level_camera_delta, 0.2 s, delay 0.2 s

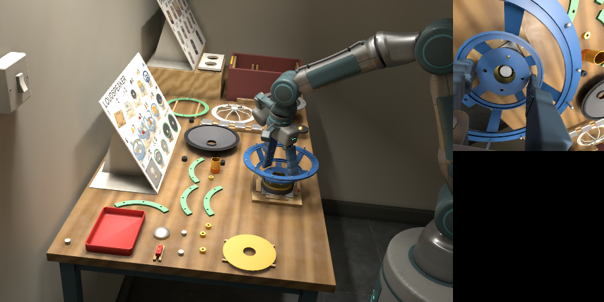R 177 690 1181, -8 99 10, -65 -12 75, 86. Base. Camera 762, 4 49 87, 100 -8 0

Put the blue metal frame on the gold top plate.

R500509501499501500504 B500500500
